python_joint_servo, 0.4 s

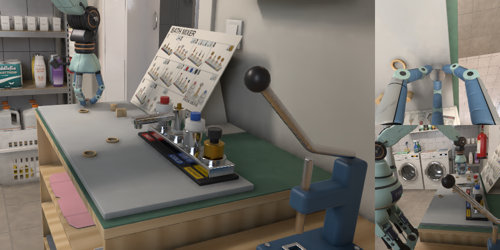R joints -35 48 78 -6 48 -15, 477 353 30, 1 0 -100, 59 80 1, 25, tips 0 -21 146, 18 10 146, -17 10 146. Torso joints 285. Base. Camera 239 -889 325, 42 86 -28, 91 -42 5
arm.servo_j([-0.617, 0.837, 1.353, -0.099, 0.841, -0.256])
arm.gripper.move(0.025)
arm.move_thumb(0.000, -0.021, 0.146)
arm.move_index(0.018, 0.010, 0.146)
arm.move_middle(-0.017, 0.010, 0.146)
torso.move(0.285)
base.move(0.000, 0.000, 0.000)

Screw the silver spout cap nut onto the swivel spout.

arm.servo_j([-0.535, 0.735, 1.431, -0.083, 0.858, -0.552])
arm.gripper.move(0.010)
arm.move_thumb(0.000, -0.006, 0.139)
arm.move_index(-0.001, 0.000, 0.136)
arm.move_middle(0.001, 0.000, 0.135)
